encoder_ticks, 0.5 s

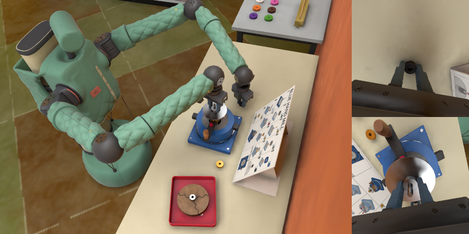R joints 111 23 -96 86 108 -93 -14, 827 3 199, 0 0 -100, -97 24 0, 31. L joints 109 35 -116 84 107 -77 105, 902 213 14, 0 0 -100, 87 -49 0, 24. Torso joints 443. Base. Camera 1124 -789 1288, -33 50 -80, 91 40 -12
3312,2312,952,3024,3282,989,1889,31,3293,2444,725,3006,3265,1173,3237,24,443,0,0,2048

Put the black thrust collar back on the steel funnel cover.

3315,2311,956,3020,3284,983,1888,50,3294,2445,725,3007,3265,1173,3238,0,443,0,0,2048
